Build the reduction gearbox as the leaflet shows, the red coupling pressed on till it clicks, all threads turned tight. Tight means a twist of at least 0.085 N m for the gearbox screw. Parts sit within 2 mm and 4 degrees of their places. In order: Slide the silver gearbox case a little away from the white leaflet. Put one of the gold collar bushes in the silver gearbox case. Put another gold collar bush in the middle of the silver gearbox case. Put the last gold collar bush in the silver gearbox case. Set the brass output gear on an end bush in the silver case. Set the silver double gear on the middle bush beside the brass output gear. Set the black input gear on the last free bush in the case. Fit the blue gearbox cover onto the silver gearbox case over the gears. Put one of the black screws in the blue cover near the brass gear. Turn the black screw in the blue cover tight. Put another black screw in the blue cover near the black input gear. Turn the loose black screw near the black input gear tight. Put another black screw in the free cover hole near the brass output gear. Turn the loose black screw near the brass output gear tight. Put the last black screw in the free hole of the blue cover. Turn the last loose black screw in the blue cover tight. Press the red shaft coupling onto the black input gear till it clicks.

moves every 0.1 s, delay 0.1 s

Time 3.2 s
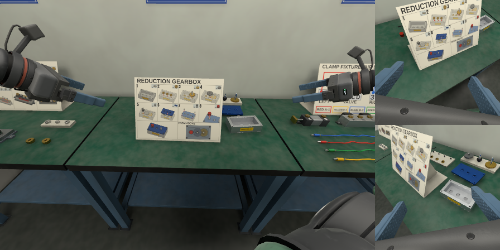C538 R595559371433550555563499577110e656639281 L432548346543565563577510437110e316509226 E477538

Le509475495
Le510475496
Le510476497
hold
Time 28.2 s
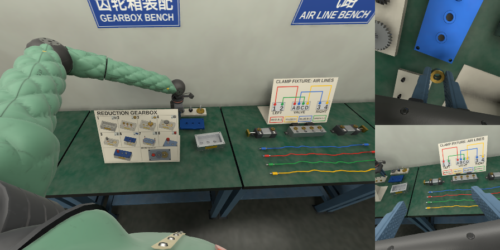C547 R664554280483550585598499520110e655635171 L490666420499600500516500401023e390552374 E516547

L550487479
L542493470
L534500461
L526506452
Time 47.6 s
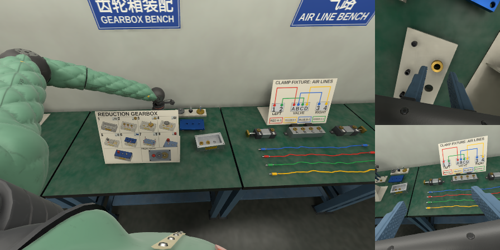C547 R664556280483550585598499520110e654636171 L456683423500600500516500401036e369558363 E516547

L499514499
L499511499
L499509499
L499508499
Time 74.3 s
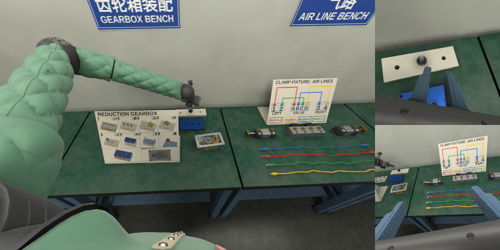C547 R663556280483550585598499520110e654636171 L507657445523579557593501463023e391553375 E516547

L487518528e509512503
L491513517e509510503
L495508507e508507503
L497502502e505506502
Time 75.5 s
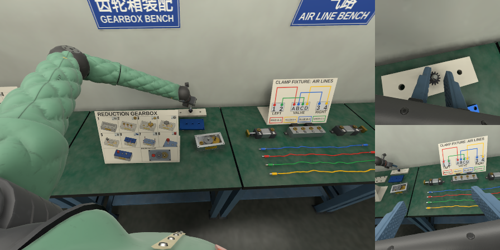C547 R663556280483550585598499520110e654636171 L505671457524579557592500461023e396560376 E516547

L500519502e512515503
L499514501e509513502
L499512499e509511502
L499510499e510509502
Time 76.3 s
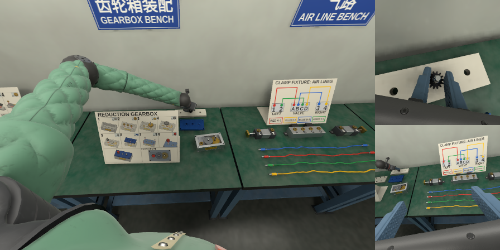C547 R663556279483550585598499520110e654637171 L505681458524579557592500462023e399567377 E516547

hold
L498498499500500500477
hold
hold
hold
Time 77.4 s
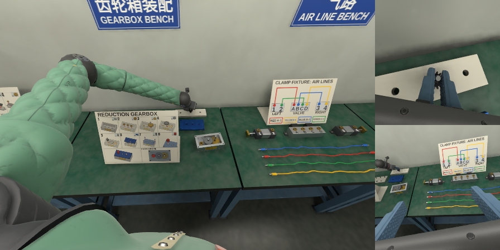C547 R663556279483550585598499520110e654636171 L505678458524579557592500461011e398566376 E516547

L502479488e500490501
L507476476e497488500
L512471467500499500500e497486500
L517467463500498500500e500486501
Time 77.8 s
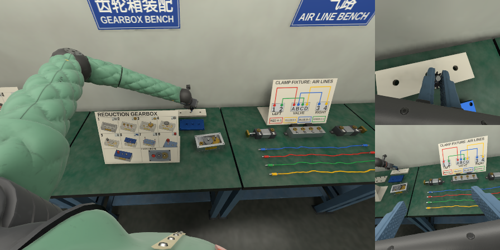C547 R663556279483550585598499520110e654636171 L507669451524579557592500462011e395561376 E516547

L522464461500498500500e507487503
L524466458500498500500e510487504
L523469455500498500500e510488504
L520476452500498500500e511493504
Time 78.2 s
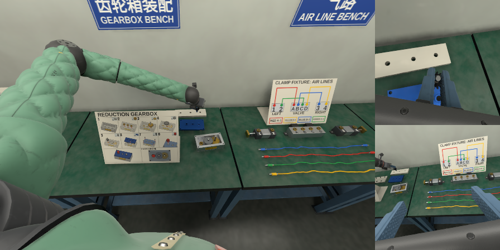C547 R663556280483550585598499520110e654636171 L518654433522579558594500465011e395553376 E516547

L516481449500498500500e511496504
L512490446500498500500e511502504
Re501498500 L507500444500498500500e510510503
L503507444500498500500e509513503
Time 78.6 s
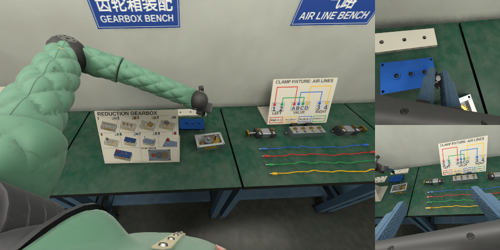C547 R663555280483550585598500520110e655635172 L523649411520579559595500468011e397552377 E516547

L499515444500498500500e511518503
L495522447500498500500e508523502
L493525454500498500500e507525501
L491527467e507523500
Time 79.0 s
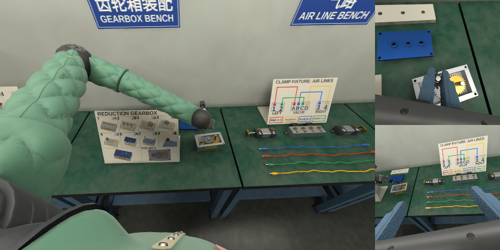C547 R663556280483550585598499520110e654636172 L522658390518578559595500470011e399561378 E516547

L492528482500499500500
L494520499
L497510508
hold
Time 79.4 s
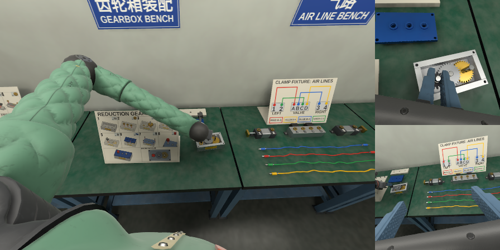C547 R663555280483550585598499520110e654636172 L520667387518579559596500471011e400567377 E516547

L499499501
hold
hold
L499505500
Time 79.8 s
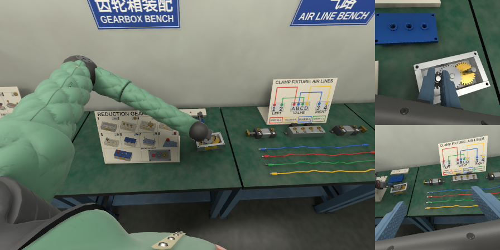C547 R663556280483550585598499520110e654636172 L520667387518579559596500471011e400568377 E516547

L499512500
L499516499e507509501
L499515499
L499512500
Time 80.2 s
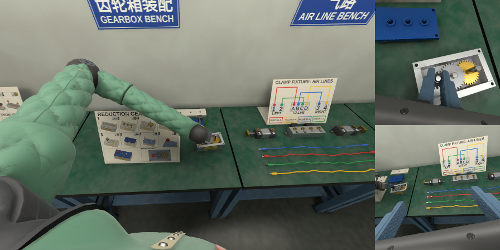C547 R663556280483550585598499520110e654636171 L520673388518579559596500471011e401571377 E516547

L499510499
L499508499
L499508499
L499507499
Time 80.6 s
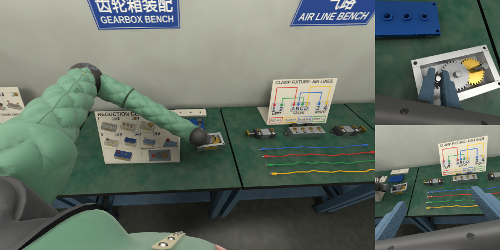C547 R663556280483550585598499520110e654636171 L520678388518579559596500471011e402575377 E516547

L499506499
L499503499499499500500e506500502
hold
L499500499
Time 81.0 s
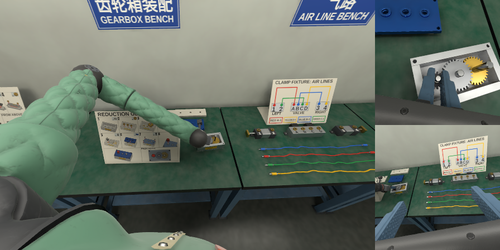C547 R663556280483550585598499520110e654636172 L521679388517579559596500472011e403575377 E516547

hold
L499500499500500500511
hold
hold
hold
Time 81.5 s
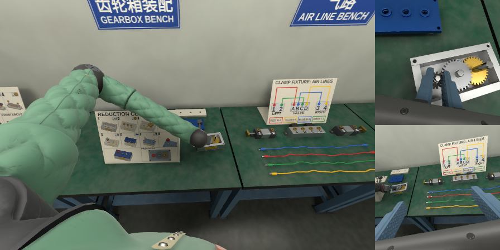C547 R663556280483550585598499520110e654636172 L521680388517579559596500472022e403575377 E516547

L498498499
L498491499
L498484500500501500500
L498478501499503502500
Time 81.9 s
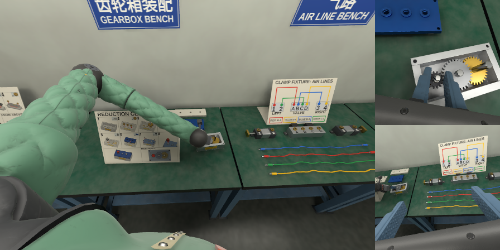C547 R663556280483550585598499520110e654636171 L520677388517579559596500471022e402574377 E516547

L498476503497506505500e500475504
L497478506495512510500e506465506
L495483508493517514500e510458507
L493488510492520515500e510460505
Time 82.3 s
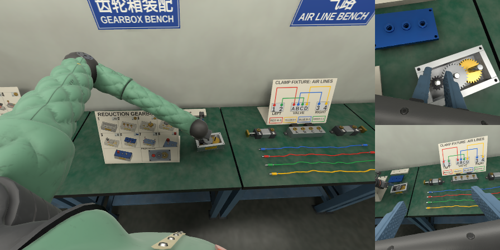C547 R663555280483550585598499520110e654636172 L519668390515585551589510456022e402560379 E516547

Re500498500 L493490512491521514500e511461504
Re501499500 L492491514491522514500e509468503
Re504501501 L491495513491522513500e503485501
L492493515490522512500e501488500
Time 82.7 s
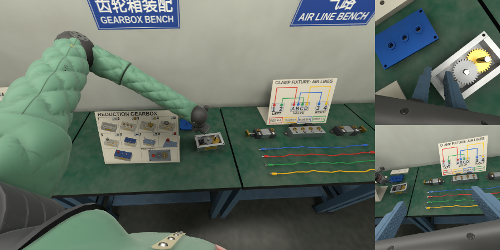C547 R663556280483550585598499520110e654636172 L517666396511593536569519430022e403548379 E516547

L492496514490523511500e501495500
L493496514490523510500e501500501
Re500498500 L492497514490523509500e504500501
L491497515489524508500
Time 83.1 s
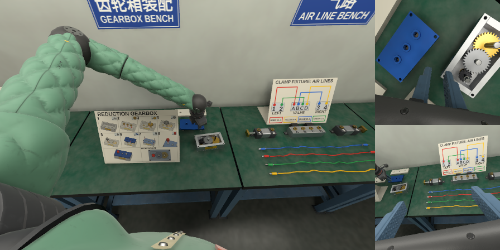C547 R663556280483550585598499520110e654637171 L514665401507597521544516411022e402547379 E516547

L491500514489525507500
L491497518489524506500
L489500523490522505500
L486503532493515503500
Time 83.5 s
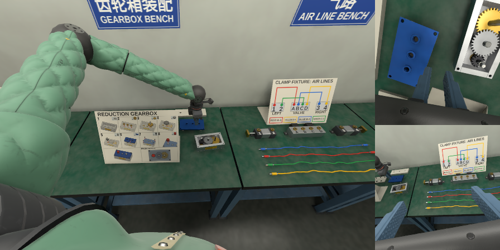C547 R663556280483550585598499520110e654636171 L510665410501600503506503400022e404545379 E516547

L485507538
L487510535e509512503
L491510523
L495506510
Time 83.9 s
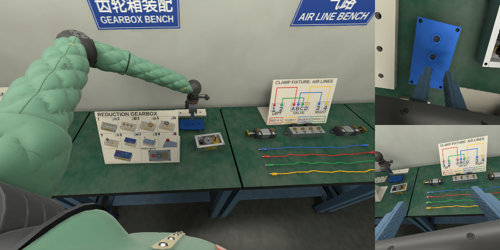C547 R663557279483550585598499520110e653637171 L506670423500600500501500400022e406549379 E516547

hold
L499498500
hold
L499500500500500500540
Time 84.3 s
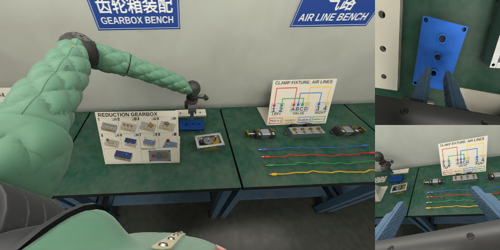C547 R663557279483550585598499520110e653637171 L505671424500600500501500400022e405550380 E516547

L499504500500500500540
L499509499500500500540
L499512499500500500540
L500513500500500499540
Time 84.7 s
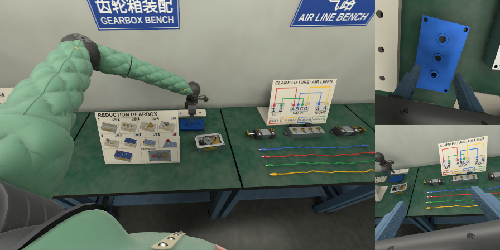C547 R663557280483550585598499520110e653637171 L505674424500600500501500400074e407552380 E516547

L500513500500500499536
L499513499
L499512500
L499513500
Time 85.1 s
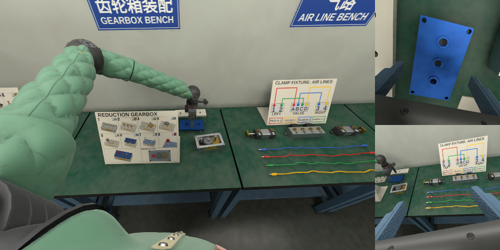C547 R663557279483550585598499520110e653637171 L506680424500600500501500400110e408556380 E516547

L499513499
L499512499
L499511499
L499510499
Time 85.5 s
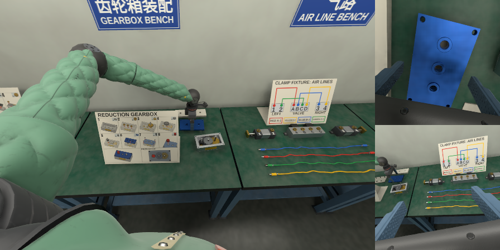C547 R663557279483550585598499520110e653637171 L506686424500600500501500400110e409560380 E516547

L499509499
L499507499
L499504499
hold
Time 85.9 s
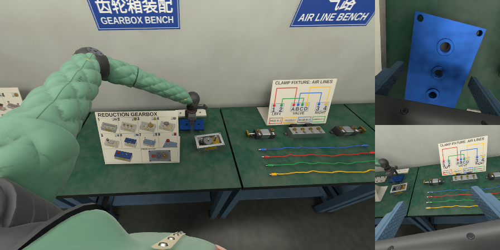C547 R663557279483550585598499520110e653637171 L506689424500600500501500400110e410562380 E516547

hold
L499499499500500500460
L499499499500500500460
L499499500501500500460
L499499500501500500460e508499502
L499499499500500500490e508501502
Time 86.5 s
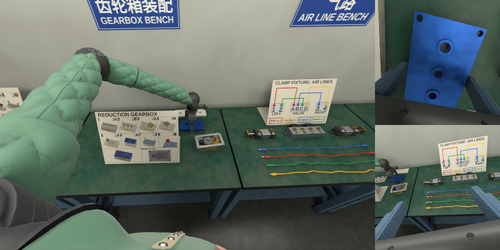C547 R663557279483550585598499520110e653637171 L506689424500600500501500400094e410562380 E516547

L499499499500500500490
L498497499500500500490
L498492500
L499484499
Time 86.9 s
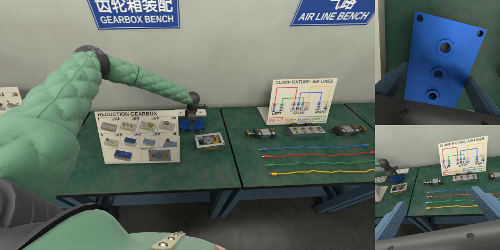C547 R663556279483550585598499520110e654636171 L506688424500600500501500400094e411560381 E516547

L500476498501503500500
L501471495500509500500
L503471491500519500500
L505474486500528500500
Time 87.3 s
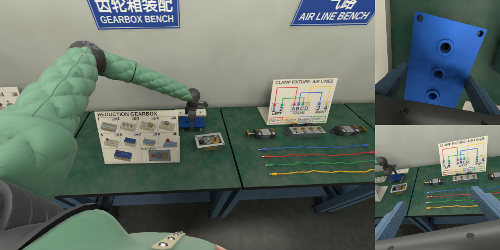C547 R663556279483550585598499520110e654636171 L506679423500600500492500400094e408554380 E516547

L505479483500534500500e502490501
L506483483500536500500e504492501
L506487482500536500500e505494501
L507487480500536500500e506496502
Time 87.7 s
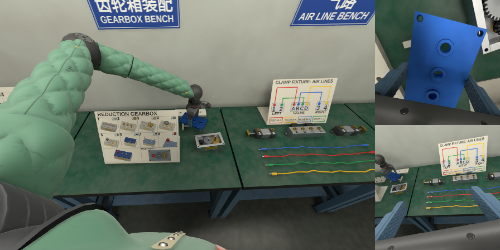C547 R663556279483550585598499520110e654636171 L509672416500600500445500416094e407549380 E516547

Re501498500 L507489480499536500500e506497502
L508489480499535500500e508497502
L507493478500536500500e509499502
L508491479500536500500e508498502
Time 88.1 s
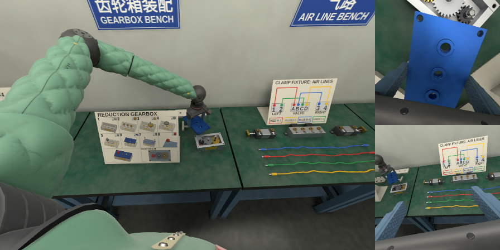C547 R663556279483550585598499520110e654636171 L512669409500600499414499449094e408548380 E516547

L507493478500536500500e509498502
L508494479500535500500e509497502
L508494478500536500500e509498502
L508495478499536500500e512500503
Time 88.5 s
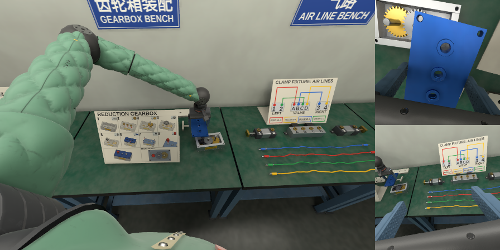C547 R663555279483550585598499520110e654635171 L516666400500600500400500506094e410544381 E516547

Re500497500 L508495477499537500500e512499503
L507496478500536500500e514499503
Re504501502 L507498477500536500500e512501502
L508495479500536500500e512498502
